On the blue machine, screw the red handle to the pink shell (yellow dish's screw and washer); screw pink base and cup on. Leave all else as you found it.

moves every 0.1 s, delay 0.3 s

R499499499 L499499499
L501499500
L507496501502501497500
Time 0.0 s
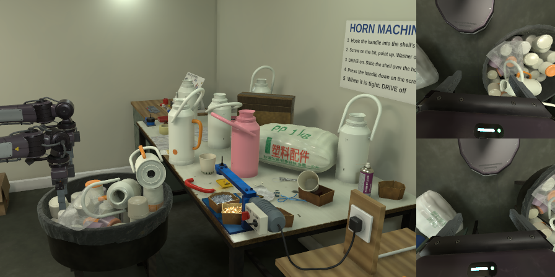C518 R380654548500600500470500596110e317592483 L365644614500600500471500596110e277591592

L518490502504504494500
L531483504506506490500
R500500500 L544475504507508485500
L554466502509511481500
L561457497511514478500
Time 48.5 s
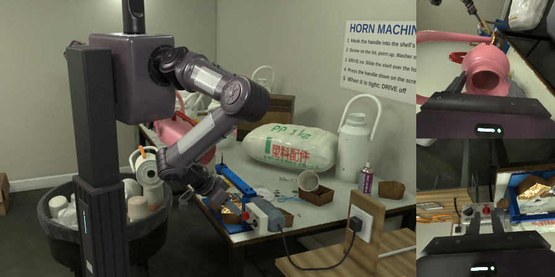C518 R524647520566571526464500593023e523551471 L455622669569527433480596519083e361543677

hold
R499500499 L499498499
hold
R499500499
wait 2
R503504500
R507508502
R511512504
R513514505
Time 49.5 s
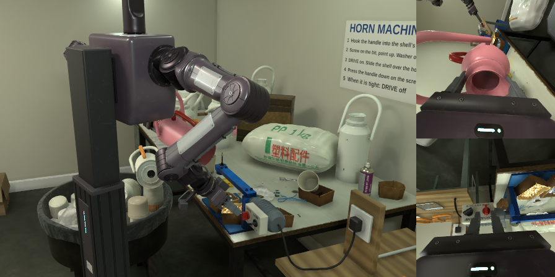C518 R524648520566571526464500593023e523551471 L455622669569527433481596518083e361543677

R512512504
R508509502
R504505501
hold
R501500500500500500477
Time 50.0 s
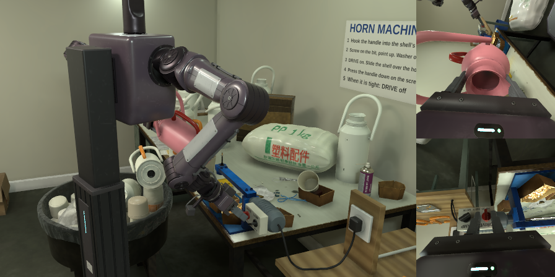C518 R530654522566570526464500593023e522552471 L455622669569527433481596518083e361543677

hold
hold
hold
hold
hold
hold
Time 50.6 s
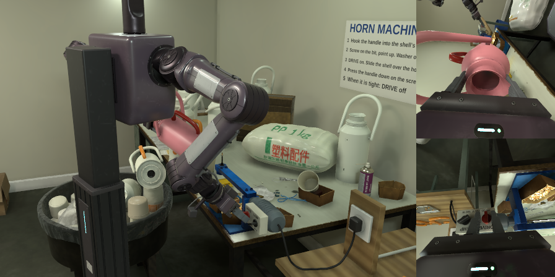C518 R531655522566571526464500593020e522553471 L455622669569527433481596518083e361543677

R501500499504500502500
R501500499509500503500
R501500499513499505500
R501500499515499506500
R501500499516499506500
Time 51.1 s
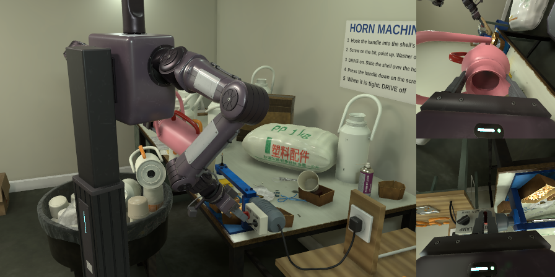C518 R531655522565571527464497593007e523552472 L455622669569527433481596518083e361543677

R501500499517500506500
R501500499517500507500
R501500499517499507500
R501500499517499506500
R501500499517500506500
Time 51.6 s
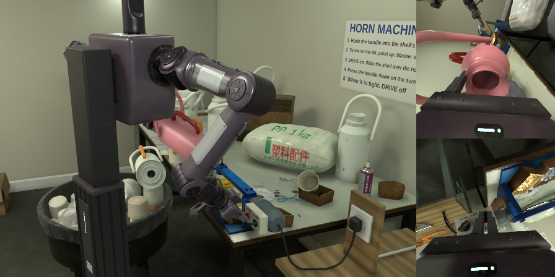C518 R530655523558567547466468588007e526548473 L455622669569527433481596518083e361543677

R501500499517500506500
R501500499517500506500
R501500499517500506500
R502500498517500506500
R502500498515500505500
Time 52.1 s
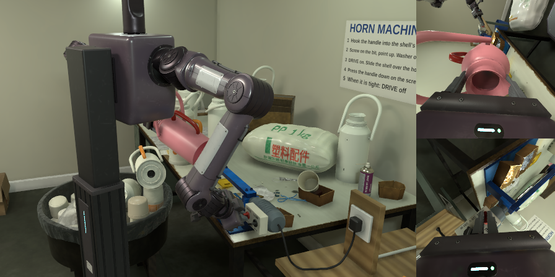C518 R530655523550555567472437573007e525550472 L455622669569527433481596518083e361543677

R502500498513500504500
R502500498510500503500
R502501498507500502517
R502501498504500501500
hold
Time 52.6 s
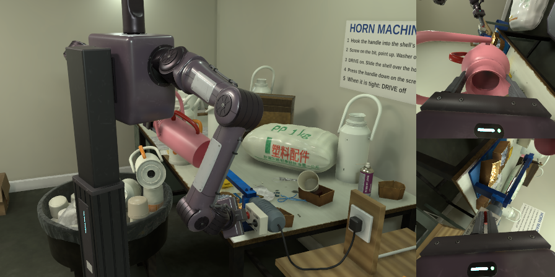C518 R530654524544539581481416551007e519557470 L455622669569527433481596518083e361543677

hold
hold
R501500499
R500499498 L500499499
R498497494 L503500496499499499500
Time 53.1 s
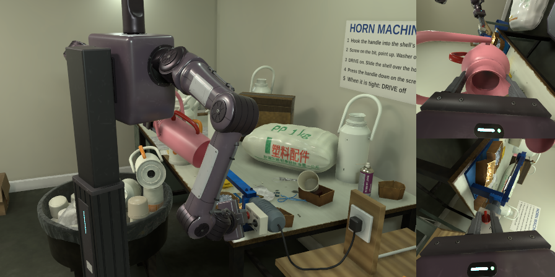C518 R530654523543534583482413545025e517559470 L455622669569527433481596518083e361543677

R494494490 L508502491499499498500
R486489493500498497500 L514503485499499498500
R481484502499496493500 L518504482499499498500
R481481522498493489500 L519505480
R484480540498491486500 L519506480
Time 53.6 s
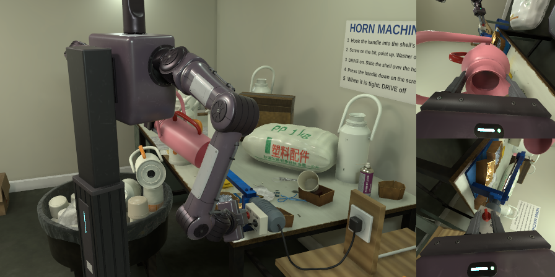C518 R529653521543534584482412545024e517559469 L457622668570526434481597518083e362543678

R489478546499491484500 L519506481
R495475544500493483500 L519506481
R501472541502495482500 L519506480
R505470539502495481500 L519506479
R508468539502495481500 L519506481
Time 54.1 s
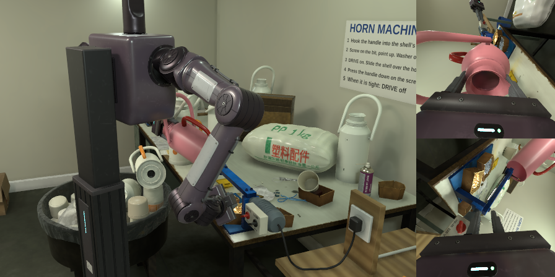C518 R521643535539528588459420544024e520555470 L468626657571525434482597517083e369545683

R511468541503496482500 L520507483498502498500
R513468542504496483500 L521509486498503497500
R514468543503495484509 L522510487497504497500
R512470544502493486500 L522510488497506497500
R509473545501491488528 L522509488497507497500
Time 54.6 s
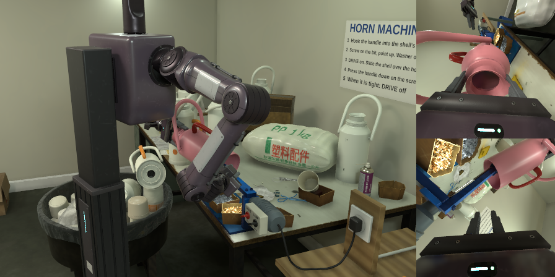C518 R525627558538511592430438536024e524553472 L479630647570524433483597517083e380550688

R506476546499489490500 L522509488497507497500
R503478547496487492540 L521509487496507497500
R500481547494485494535 L521509486495508496500
R498485544492484495527 L521508486495509496500
R496489537490484494500 L520508484495508497500
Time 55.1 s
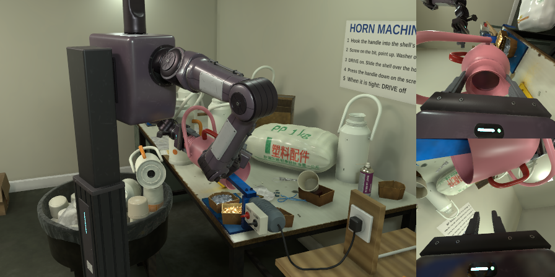C518 R531611583526500597412458523035e528550475 L492636641563517424489598514083e397560692

R494491530488485494500 L518507482495506497500
R493494523487486495500 L516506479494504496500
R492496518487487495500 L514505478494503496500
R492498514487487494500 L510503481495502497500
R492498512487488493500 L507501486497501498500
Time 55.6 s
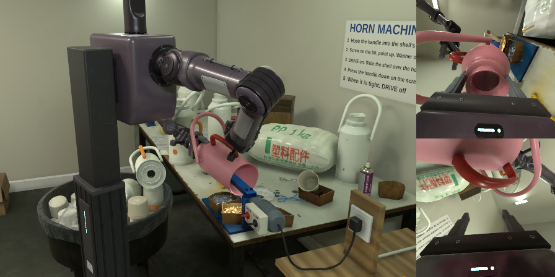C518 R530604606498514599404470502076e532546477 L503642633552507415496600506083e413572688

R492499509486488493500 L503500493498500499500
R491500506486488493500
R491501503486489492500 L498499500
R490502501487489491500
R490504498487489490500
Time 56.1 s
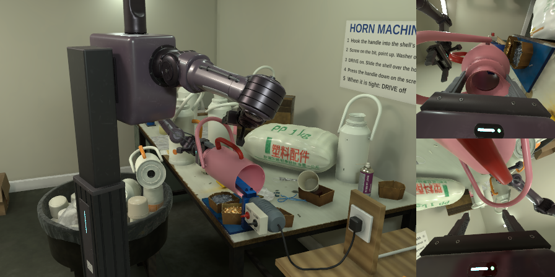C518 R526602614479539590403480485076e533552480 L509644624549499413500600499083e420580683

R491505496486489490500
R492505494487489490500
R491505493487489490500
R491506493488490490500
R493505493490492491500
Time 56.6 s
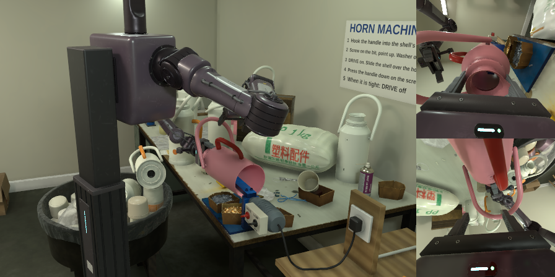C518 R522604615471563572405491469076e538565490 L509644624549499413500600499083e420580683

R495503494492494493500e511499521
R496502496495496496500e508495514
R498501497497498498500
hold
R499499499500500500500
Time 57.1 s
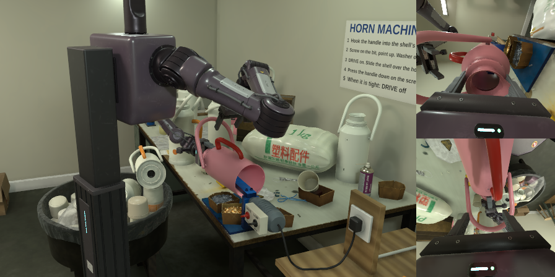C518 R519607612472580553411499454076e545568504 L509644624549499413500600499083e419580683

hold
hold
hold
R498500500 L499498500
hold
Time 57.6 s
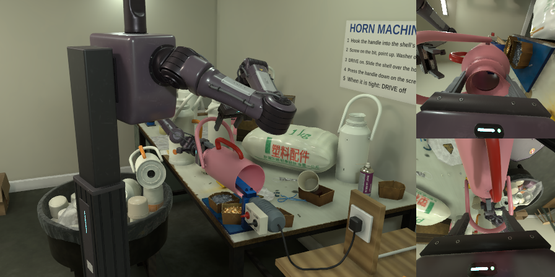C518 R519607611473582550412500453076e546567506 L509644624549499413500600499083e420580683

R498499500
hold
hold
hold
hold
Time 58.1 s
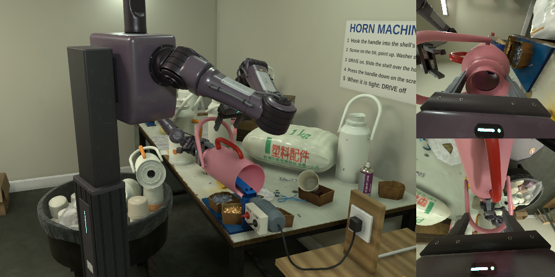C518 R519607611473582550412500453076e546568506 L509644624549499413500600499083e420580683

hold
hold
hold
hold
hold
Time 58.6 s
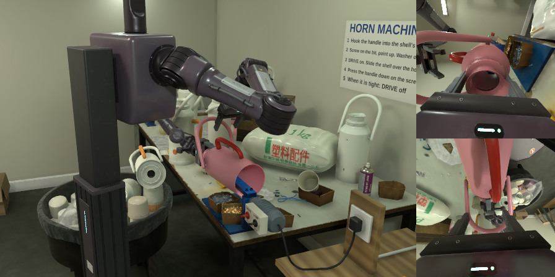C518 R518607611473582550412500453076e546568506 L509644624549499413500600499083e420580683

hold
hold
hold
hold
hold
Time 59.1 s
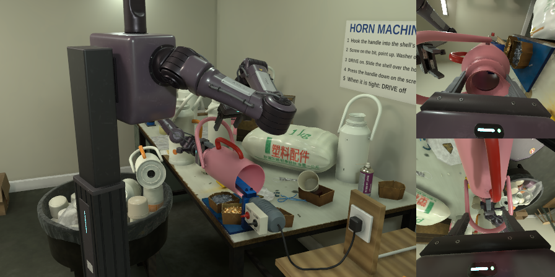C518 R518607611473582550412500453076e546568506 L509644624549499413500600499083e420580683

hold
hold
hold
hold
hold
